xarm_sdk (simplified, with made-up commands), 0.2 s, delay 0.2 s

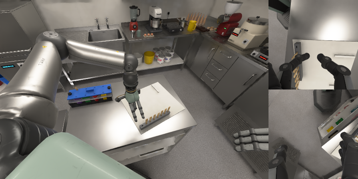R 378 -304 367, 0 0 -100, 0 100 0, 126, tips 0 -75 145, 23 74 147, 0 74 147, -23 74 147. L 462 210 177, -5 -4 -100, 63 78 -7, 17, tips 0 19 145, 23 -102 129, 0 -16 146, -23 -103 129. Base. Head 25 47. Camera 127 34 748, 61 29 -74, 43 -90 0
right.set_servo_cartesian([377.9, -304.4, 367.0, -180.0, 0.0, 180.0])
right.set_gripper_position(850)
right.move_thumb(0.0, -75.3, 145.1)
right.move_index(23.0, 73.6, 146.7)
right.move_middle(0.0, 73.6, 146.7)
right.move_ring(-23.0, 73.6, 146.7)
left.set_servo_cartesian([462.2, 209.7, 176.5, -176.1, -0.8, 141.1])
left.set_gripper_position(117)
left.move_thumb(0.0, 18.7, 144.7)
left.move_index(23.0, -102.3, 128.9)
left.move_middle(0.0, -16.4, 146.3)
left.move_ring(-23.0, -103.0, 128.7)
base.move(0.0, 0.0, 0.0)
head.move(25.4, 47.2)

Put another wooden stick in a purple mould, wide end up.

right.set_servo_cartesian([377.6, -305.4, 366.6, -180.1, -0.1, 180.0])
left.set_servo_cartesian([461.8, 107.9, 165.0, -176.1, -0.7, 143.8])
left.move_thumb(0.0, 18.9, 144.7)
left.move_index(23.0, -102.3, 128.8)
left.move_middle(0.0, -15.7, 146.2)
left.move_ring(-23.0, -102.9, 128.7)
base.move(0.1, -0.1, 0.0)
head.move(25.3, 47.2)
